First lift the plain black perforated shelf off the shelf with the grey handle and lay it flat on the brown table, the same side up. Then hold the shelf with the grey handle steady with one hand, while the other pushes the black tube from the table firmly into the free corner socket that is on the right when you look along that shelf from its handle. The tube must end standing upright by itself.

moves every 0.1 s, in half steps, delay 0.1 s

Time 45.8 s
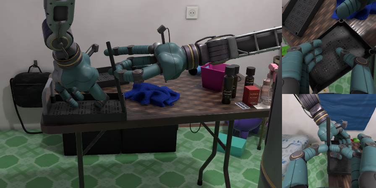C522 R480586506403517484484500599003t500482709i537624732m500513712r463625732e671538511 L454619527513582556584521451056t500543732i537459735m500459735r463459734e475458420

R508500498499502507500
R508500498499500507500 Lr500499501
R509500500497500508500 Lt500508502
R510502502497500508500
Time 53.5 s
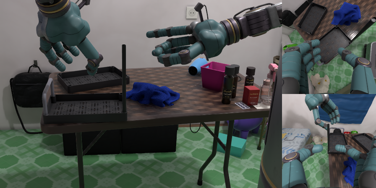C522 R513573511406531485485500599045t500463708i537664707m500535710r463664707e698503514 L452578507512582556584522450071t500551732i537452735m500452735r463452735e476417401

hold
hold
hold
hold
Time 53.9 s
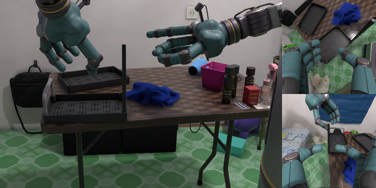C522 R514573511406531485485500599045t500463708i537664707m500535710r463664707e698503514 L452579507512582556584522450071t500551732i537452735m500452735r463452735e476417401

hold
hold
hold
hold
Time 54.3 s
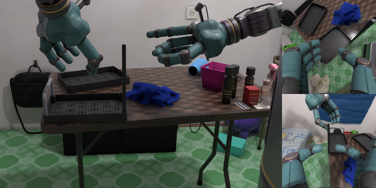C522 R514573511406531485485500599045t500463708i537664707m500535710r463664707e698503514 L452579507512582556584522450071t500551732i537452735m500452735r463452735e476417401

done
